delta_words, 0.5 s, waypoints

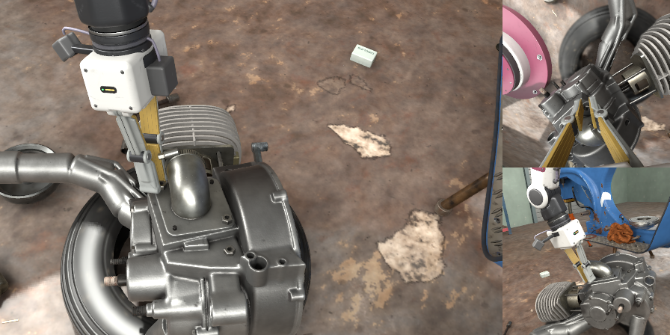R -71 549 397, 17 94 -29, 27 24 93, 13. Camera 871, 8 79 60, 99 -10 0

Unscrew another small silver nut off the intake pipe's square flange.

R up 1 near 8 tipnear 2 ccw 39 tipleft 8 open 15
